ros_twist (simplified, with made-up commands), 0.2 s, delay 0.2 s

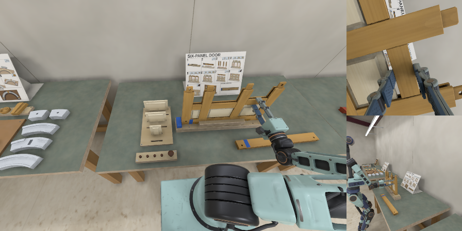R 432 -345 208, 100 0 0, 0 0 100, 39. Base. Camera -5 129 728, 61 -5 -79, -8 -100 0

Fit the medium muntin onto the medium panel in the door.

twist: {linear: {x: 0.000, y: 0.000, z: -0.014}, angular: {x: 0.00, y: 0.00, z: 0.00}}
gripper: {position: 0.049}
cmd_vel: {linear: {x: 0.000, y: 0.000}, angular: {z: 0.00}}
